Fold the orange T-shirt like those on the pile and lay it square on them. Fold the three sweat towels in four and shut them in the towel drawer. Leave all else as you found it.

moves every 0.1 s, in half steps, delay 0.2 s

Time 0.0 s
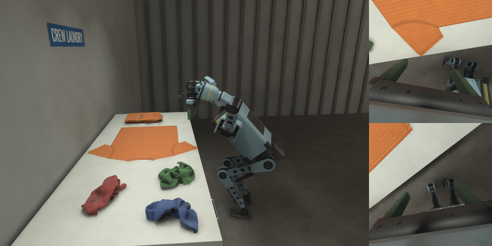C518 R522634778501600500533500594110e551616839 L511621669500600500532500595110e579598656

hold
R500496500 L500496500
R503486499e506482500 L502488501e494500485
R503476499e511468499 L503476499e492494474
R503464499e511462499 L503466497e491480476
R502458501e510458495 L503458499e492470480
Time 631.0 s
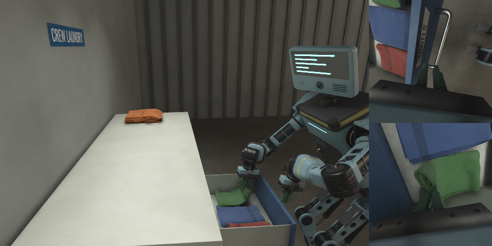C518 R584702567493600500400493494010e633663627 L620690517474597498596526506014e634617444

hold
hold
R502500501499500496512
R504498499501500492534
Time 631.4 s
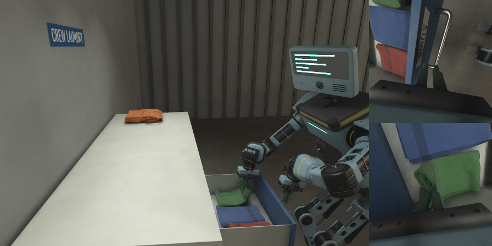C518 R584702567493600500400493494010e633663627 L620690517474597498596526506014e634617444

R506496500501500492500
R508494501500500494524
R506492502
R504486501500500500500
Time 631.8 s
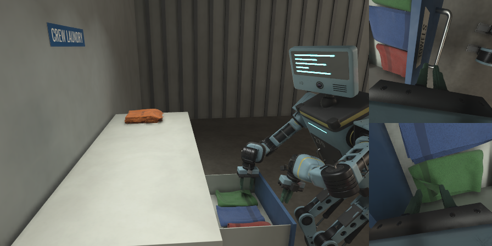C518 R585701567498600500400498494057e632662626 L620690517474597498596526506014e634617444

R499476502501500504500
R496464501499500508500
R491454501498500512500e483478519
R490450503499500516500e476468528
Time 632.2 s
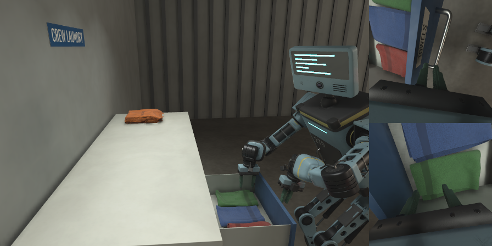C518 R585696567495600500400495494058e631662627 L620690517474597498596526506014e634617444

R490456503499500516500e476468528
R491468501498500512500e480472523
R493482502500500506500e487482513
hold
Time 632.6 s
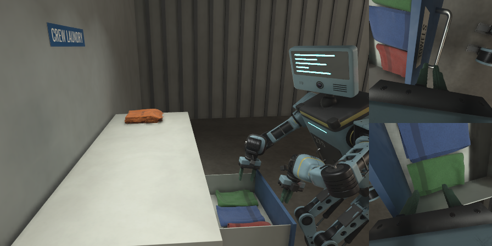C518 R583686567483599499402483494058e626655633 L620690517474597498596526506014e634617444

hold
R499486502499500502504 L499502502
R499470504500500506511e487480513 L497504503499500502500
R495456509499500510500e476460526 L495504502
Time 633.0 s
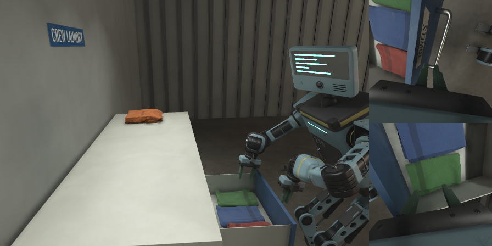C518 R582684568482598499402482494062e625654634 L620690517474597498596526506014e634617444

R494448513498500512507e473448535 L490504503499500502500
R492444518499500515500e474442540 L489504502501500504500
R488446521499500516506e483450537 L489502501
R487448527498500518500e495468534 L486500497499500502500
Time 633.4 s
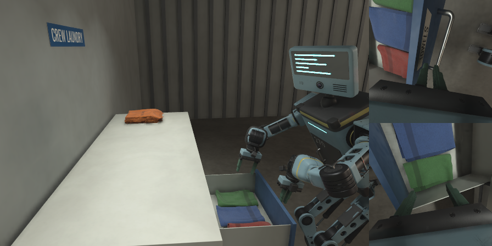C518 R581673570472596498404472494076e620643641 L618691518472596498596528506014e633618445

R485450531498500518507e500478536 L484500499499500504500
R485454537499500521500 L479502499501500504500
R484456541499500521505 L473500499500500506500
R485462545499500521500 L458500498499500508500e495492502
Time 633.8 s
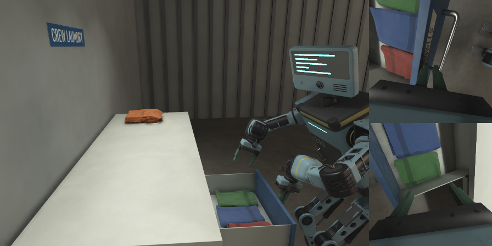C518 R578662577458591497409458494089e620637649 L615691518470595498595530506012e633618445

R488468549499500521505 L448502497501500511500e495490502
R489470551498500518500 L440502496500500513500
R487474551498500518504 L437502498498502512500
R488480547500500519500 L434502496498500512500
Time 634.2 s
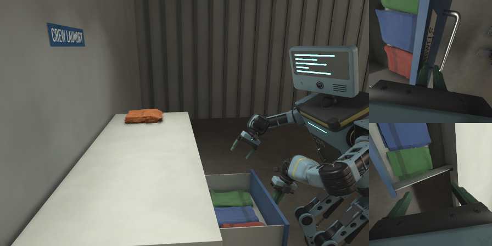C518 R575654588445583496417444495099e624635660 L605692517464593498593536506013e632616446

R490484543499500516500 L434502496501500511500
R490488541498500512500 L436502497501500511500
R493490540499500510504 L436502497500500513500
R494492536501500509500 L436502497500500513500e492496512
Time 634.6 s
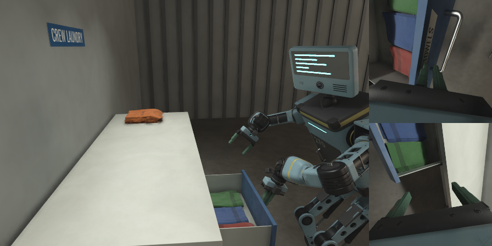C518 R573650598435576495425434495103e630633670 L591692516456590497590544506013e631617447

R493492533499500508500 L436500497500502513500
R492494531499502510500 L436500497498502512500
R495496528499500508503 L437500498498500512500
R494496523499500508500 L437500498500500513500
